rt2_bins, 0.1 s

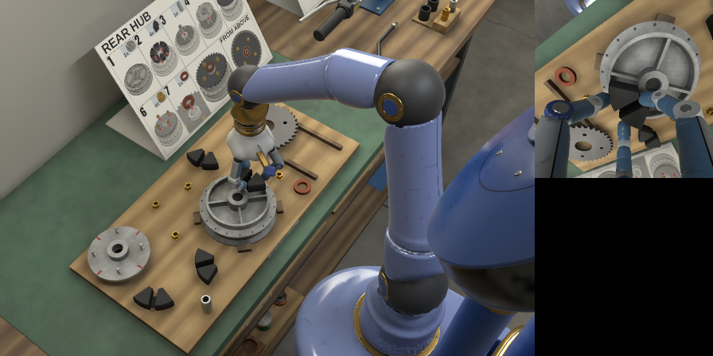R 457 -55 108, 0 0 -100, 84 55 0, 39, tips 0 -27 146, 25 15 147, -24 14 146. Camera -63 538 1157, 37 -46 -80, -77 -63 0

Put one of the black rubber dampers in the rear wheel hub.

0 128 128 125 128 128 126 211 128 128 128 128 128 128 128 128 128
